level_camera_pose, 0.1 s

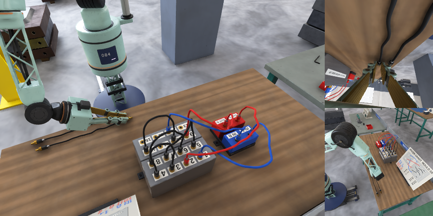R -213 692 580, 74 57 35, -42 0 91, 16. Base. Camera 721, -2 73 68, 100 3 0
R447673395574557535458500591016 B500500500

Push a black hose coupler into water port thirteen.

R447670394573559534458500591000
